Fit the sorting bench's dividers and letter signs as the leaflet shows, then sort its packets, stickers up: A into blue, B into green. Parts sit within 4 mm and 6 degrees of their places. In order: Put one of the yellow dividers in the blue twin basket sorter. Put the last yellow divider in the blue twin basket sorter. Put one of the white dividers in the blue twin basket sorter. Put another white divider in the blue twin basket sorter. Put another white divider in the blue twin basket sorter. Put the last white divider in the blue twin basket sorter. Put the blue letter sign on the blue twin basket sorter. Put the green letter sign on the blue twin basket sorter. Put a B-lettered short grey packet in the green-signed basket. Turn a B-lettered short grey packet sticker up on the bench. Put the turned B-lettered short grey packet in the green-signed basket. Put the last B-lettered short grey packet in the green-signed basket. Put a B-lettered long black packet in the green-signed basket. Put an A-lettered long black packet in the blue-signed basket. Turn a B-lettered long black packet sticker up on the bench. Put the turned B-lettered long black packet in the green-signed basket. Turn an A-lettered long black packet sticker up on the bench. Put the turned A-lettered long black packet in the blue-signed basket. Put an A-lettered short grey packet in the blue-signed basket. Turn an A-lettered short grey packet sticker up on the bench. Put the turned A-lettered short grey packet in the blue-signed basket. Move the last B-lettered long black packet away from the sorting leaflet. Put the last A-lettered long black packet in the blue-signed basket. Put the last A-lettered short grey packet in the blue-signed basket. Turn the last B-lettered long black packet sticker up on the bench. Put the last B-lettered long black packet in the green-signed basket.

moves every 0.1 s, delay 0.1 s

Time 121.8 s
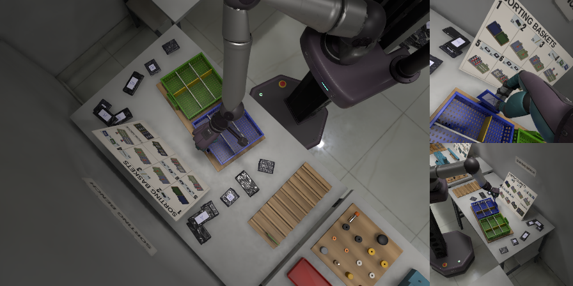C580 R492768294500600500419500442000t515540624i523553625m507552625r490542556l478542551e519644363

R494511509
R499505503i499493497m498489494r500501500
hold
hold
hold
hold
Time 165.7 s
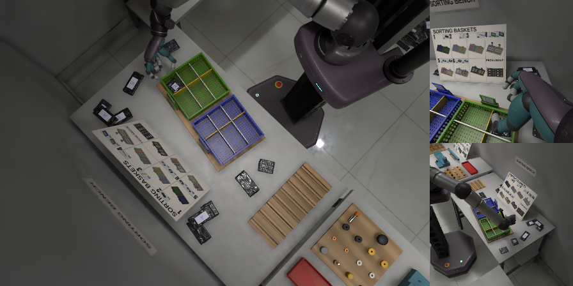C580 R452759359537576446419499442039t515510616i515584616m506543574r490541566l478539560e517662400

B550483500
B543485500
B532490500
B517495500
hold
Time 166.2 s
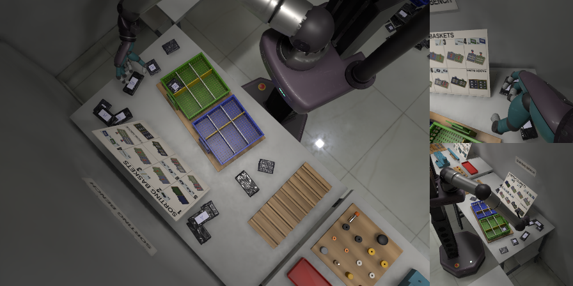C580 R425760355538575446419500442039t515510616i515584616m506543574r490541566l478539560e492662397

hold
hold
hold
hold
hold
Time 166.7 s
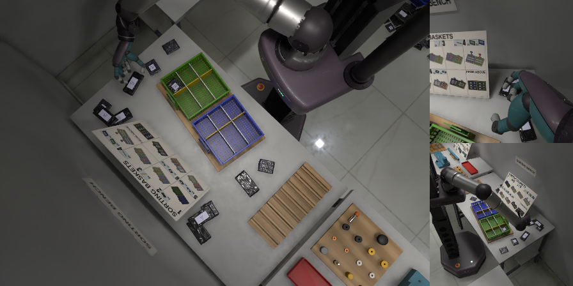C580 R425759355538575446419499442039t515510616i515584616m506543574r490541566l478539560e491662396

hold
hold
R501501499
R501507499e500508499
R501514499e499516499
R502522500e500523500
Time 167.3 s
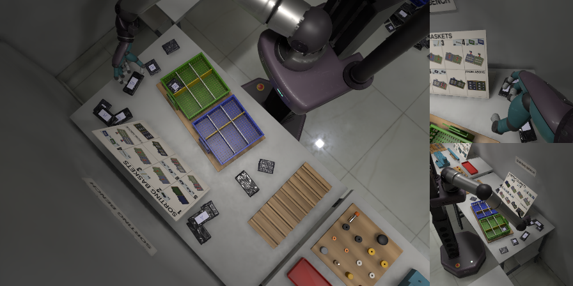C580 R425760355538575446419499442039t515510616i515584616m506543574r490541566l478539560e490663396

R501527500e499528500
R501528500e499529500
R501525499e499527500
R502525499e500526500
R502526500e500527500
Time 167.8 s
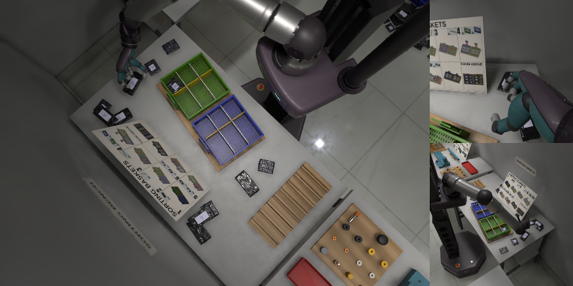C580 R425772355538575446419500442039t515510616i515584616m506543574r490541566l478539560e490675396

R501527500e500528500
R501523500e500525499
R501523499e500525499
R501524499e500526499
R501525499e500527500
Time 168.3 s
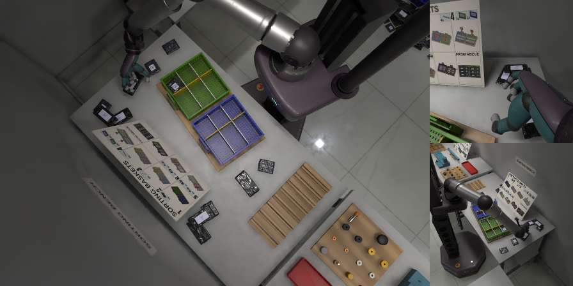C580 R425783355538575446419500442039t515510616i515584616m506543574r490541566l478539560e490686396

R501521500e500523500
R501514500e501516500
hold
hold
hold
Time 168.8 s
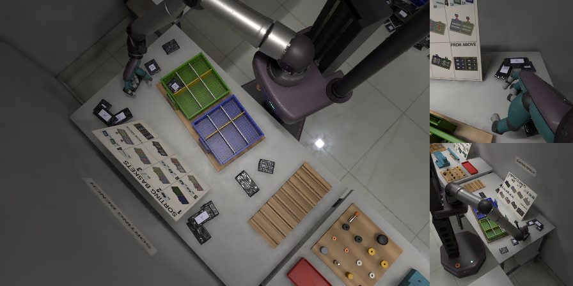C580 R425792355538575446419500442039t515510616i515584616m506543574r490541566l478539560e490695396

hold
hold
hold
R502488500
R502475500
R502458499500499500500
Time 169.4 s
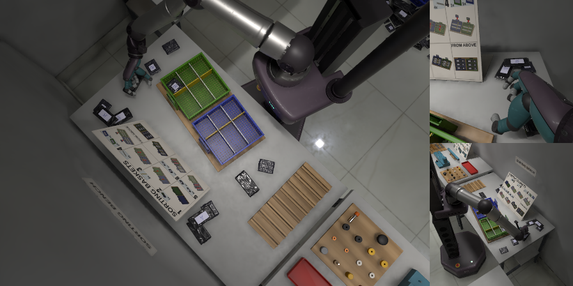C580 R425790355538575446419500442039t515510616i515584616m506543574r490541566l478539560e491694396

R503449496500497501500
R508446486502488503500
R514451476503479505500
R519462466505470506500
R523473461505465507500
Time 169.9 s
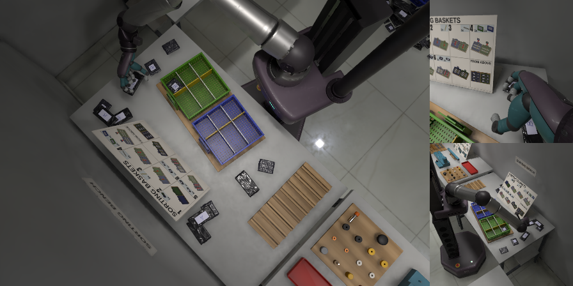C580 R428769350543578455429498429039t515510616i515584616m506543574r490541566l478539560e493678393

R525479458505462507500
R526482457505462508500
R526482457506462508500
R527482457506462508500
R528483457505462508500
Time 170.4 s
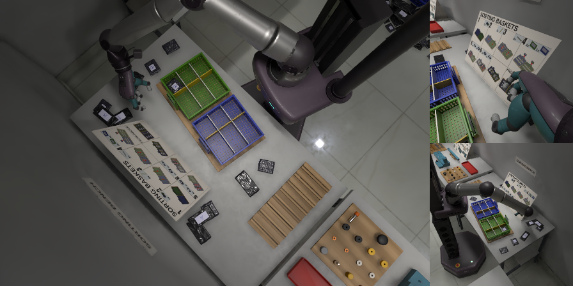C580 R440760331548587494486501401039t515510616i515584616m506543574r490541566l478539560e490669376

R530483457505462508500
R532484458504462507500
R534486460504462507500
R537488462503461506500
R539490464502461505500
